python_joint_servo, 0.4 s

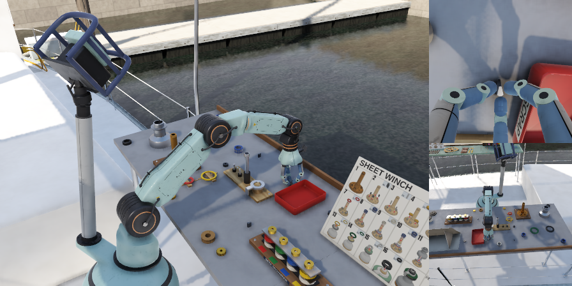R joints 22 39 59 -1 71 111, 562 -255 22, -3 -8 -100, -67 -73 8, 13, tips 0 -15 147, 12 7 147, -13 8 146. Torso joints 140. Base. Camera -633 -838 941, 67 56 -49, 61 -79 -5
arm.servo_j([0.391, 0.680, 1.035, -0.013, 1.235, 1.932])
arm.gripper.move(0.013)
arm.move_thumb(0.000, -0.015, 0.147)
arm.move_index(0.012, 0.007, 0.147)
arm.move_middle(-0.013, 0.008, 0.146)
torso.move(0.140)
base.move(0.000, 0.000, 0.000)

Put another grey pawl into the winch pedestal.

arm.servo_j([0.394, 0.684, 1.028, -0.006, 1.242, 1.932])
arm.gripper.move(0.000)
arm.move_thumb(0.000, -0.012, 0.146)
arm.move_index(0.010, 0.006, 0.146)
arm.move_middle(-0.007, 0.005, 0.146)
